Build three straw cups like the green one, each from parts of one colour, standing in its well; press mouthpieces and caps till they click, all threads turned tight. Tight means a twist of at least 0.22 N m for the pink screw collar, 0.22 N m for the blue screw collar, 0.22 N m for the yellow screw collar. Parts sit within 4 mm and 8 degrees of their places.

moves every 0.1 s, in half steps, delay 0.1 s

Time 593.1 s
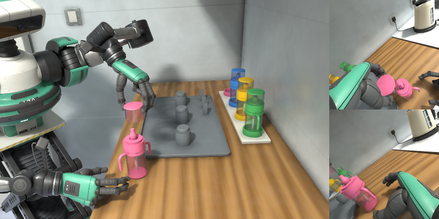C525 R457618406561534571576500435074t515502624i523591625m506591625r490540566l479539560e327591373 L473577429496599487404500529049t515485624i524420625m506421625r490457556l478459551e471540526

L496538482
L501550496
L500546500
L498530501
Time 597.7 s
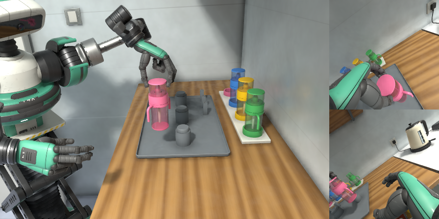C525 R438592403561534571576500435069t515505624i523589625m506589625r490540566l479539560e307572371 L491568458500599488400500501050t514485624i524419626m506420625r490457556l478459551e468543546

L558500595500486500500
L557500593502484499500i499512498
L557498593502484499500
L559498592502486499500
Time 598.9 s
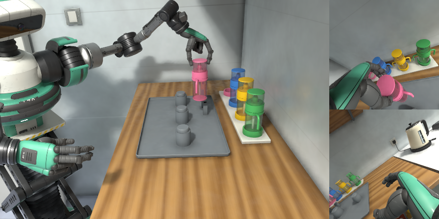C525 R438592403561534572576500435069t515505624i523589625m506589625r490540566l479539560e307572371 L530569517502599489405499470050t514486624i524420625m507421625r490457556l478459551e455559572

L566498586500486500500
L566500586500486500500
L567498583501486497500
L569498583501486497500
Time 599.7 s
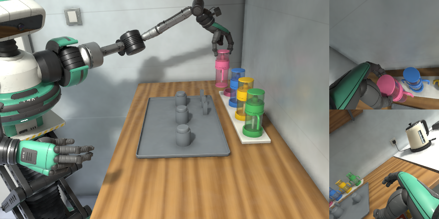C525 R438592403561534572576500435069t515505624i523589625m506589625r490540566l479539560e307572371 L560570554504599489413498450050t514486624i524420625m507421625r490457556l478459551e460555566

L550518557501490497500
L535532537501492497500
L522542522
L511542509
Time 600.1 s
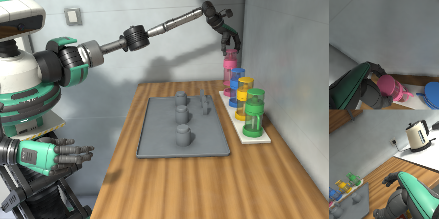C525 R438592403561534572576500435069t515505624i523589625m506589625r490540566l479539560e307572371 L570573567505599490417499444050t514486624i524420625m507421625r490457556l478459551e466549555

L503528503
L502508499
hold
hold
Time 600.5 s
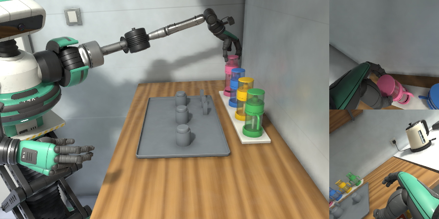C525 R438592403561534572576500435069t515505624i523589625m506589625r490540566l479539560e307572371 L572580569506599490418500443050t514486624i524420625m507421625r490457556l478459551e466552555

hold
hold
L499498496500498500500
L498500492
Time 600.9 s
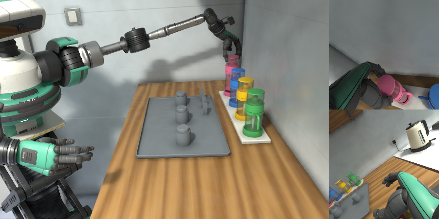C525 R438592403561534572576500435069t515505624i523589625m506589625r490540566l479539560e307572371 L572580569506599490418500443050t514486624i524420625m507421625r490457556l478459551e466552555

L498504494498498501500
L498508501
L500510500
L500510500
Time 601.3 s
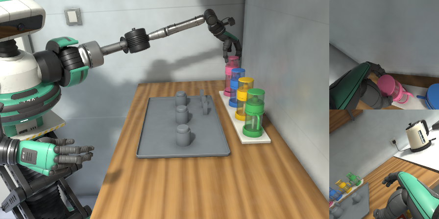C525 R438592403561534572576500435069t515505624i523589625m506589625r490540566l479539560e307572371 L572581568506599490419499442050t514486624i524420625m507421625r490457556l478459551e466552555

L499506498
hold
R500500500 L500504500500500500500
hold
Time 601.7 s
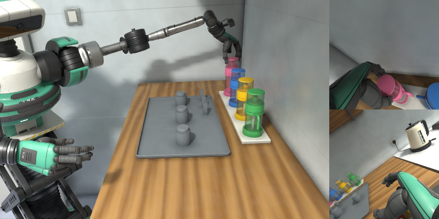C525 R438592403561534572576500435069t515505624i523589625m506589625r490540566l479539560e307572371 L572582568506599490419499442050t514485624i524420625m507421625r490457556l478459551e466553556

hold
L500490500
L500480500
L500480500
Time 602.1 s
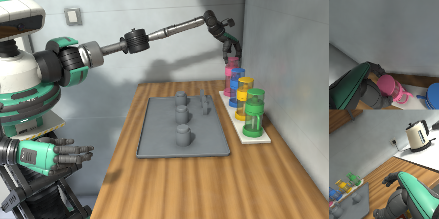C525 R438592403561534572576500435069t515505624i523589625m506589625r490540566l479539560e307572371 L572581568506599490419499442050t514486624i524420625m507421625r490457556l478459551e466553556

L498490501
hold
hold
hold
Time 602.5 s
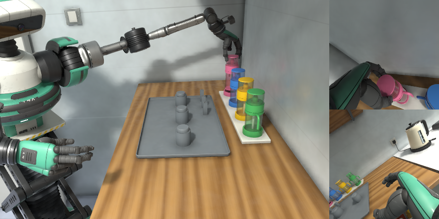C525 R438592403561534572576500435069t515505624i523589625m506589625r490540566l479539560e307572371 L572579568506599490419499442050t514486624i524420625m507421625r490457556l478459551e466552555

hold
hold
L499502503499500498500
L499506504499502498500
L499508504
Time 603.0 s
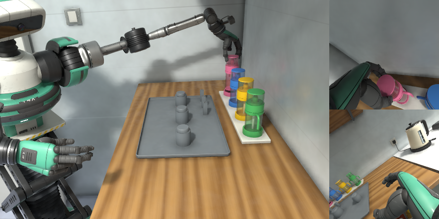C525 R438592403561534572576500435069t515505624i523589625m506589625r490540566l479539560e307572371 L572579568507599490419499442050t514486624i524420625m507421625r490457556l478459551e466552556

L501508502
L500510500
L498512501
hold
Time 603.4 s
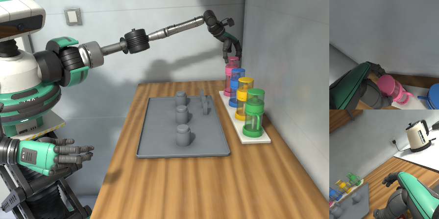C525 R438592403561534572576500435069t515505624i523589625m506589625r490540566l479539560e307572371 L572582568507599489418500443050t514486624i524420625m507421625r490457556l478459551e465553557

hold
hold
L499498498t503477496i499511499m499511497
hold
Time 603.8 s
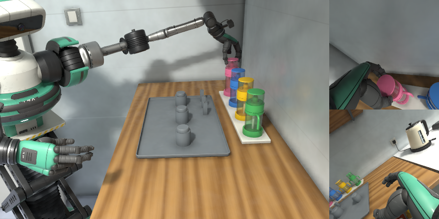C525 R438592403561534572576500435069t515505624i523589625m506589625r490540566l479539560e307572371 L572583569507599489418500443050t514486624i524420625m506421625r490457556l478459551e465554557

L500504500
L500512500
L500516500
L500514500
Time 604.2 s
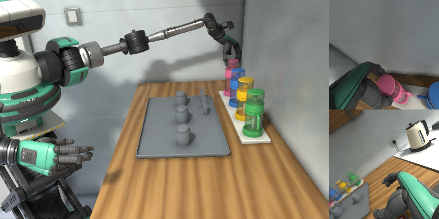C525 R438592403561534572576500435069t515505624i523589625m506589625r490540566l479539560e307572371 L572585568507599489418500443050t514486624i524420625m506421625r490457556l478459551e465554558

L498510501t501488499i500506500m500506499
Lt499500500i500501500m500501500
Lt500501500i500499500m500499500
Lt500501500i500498500m500498500
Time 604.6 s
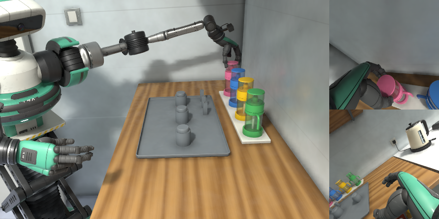C525 R438592403561534572576500435069t515505624i523589625m506589625r490540566l479539560e307572371 L572587568507599489418500443053t514488625i524420626m506421625r490457556l478459551e464555559

Lt500501500i500497500m500498500
Lt500502500i500497500m500497500
Lt501505500i500495500m500495500r500502504l500501502
Lt501504500i500498500m500496500r500501503l501502505
Lr500502507
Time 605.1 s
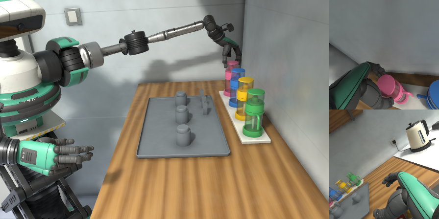C525 R438592403561534572576500435069t515505624i523589625m506589625r490540566l479539560e307572371 L572587568507599489418500443062t515491625i524414626m506415625r490458558l478459552e464555559

Ll500501502
L498482501t500503500i499497500m500496500r500500504l500500502
L497450503r500500502
L484436522r500500502
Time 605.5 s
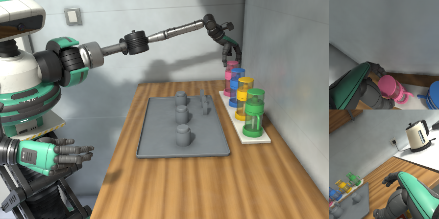C525 R438592403561534572576500435069t515505624i523589625m506589625r490540566l479539560e307572371 L572584569507599489418499443066t515494625i524413626m506412625r490459564l478461557e465555558

L460448553502500499500l500500502
L441464578
L434472589r500500501
L440476580l501500501
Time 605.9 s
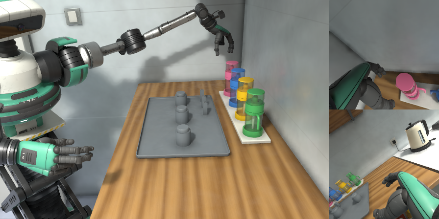C525 R438592403561534572576500435069t515505624i523589625m506589625r490540566l479539560e307572371 L563574580508599490418500443069t515495625i523411626m506411625r490459565l478461559e460554565

L449480565
L465486543500500500500
L485494519
hold
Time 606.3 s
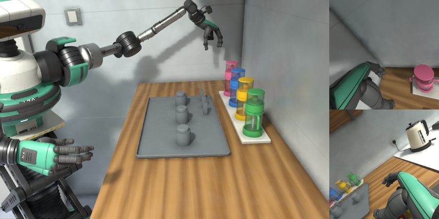C525 R438592403561534572576500435069t515505624i523589625m506589625r490540566l479539560e307572371 L553570593508599490418500443069t515495625i523411626m506411625r490459566l479461559e454559574

L500500500
L500500500
hold
hold
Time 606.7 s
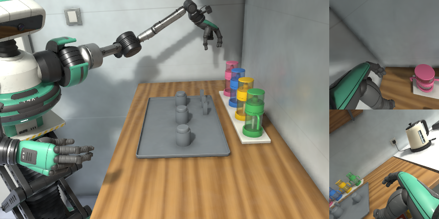C525 R438592403561534572576500435069t515505624i523589625m506589625r490540566l479539560e307572371 L554570593508599490418500443069t515495625i523411626m506411625r490459566l479461559e454559574

hold
hold
hold
hold
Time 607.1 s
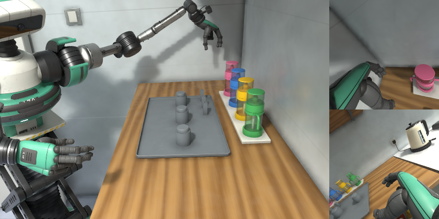C525 R438592403561534572576500435069t515505624i523589625m506589625r490540566l479539560e307572371 L554570593508599490418500443069t515495625i523411626m506411625r490459566l479461559e454559574

done
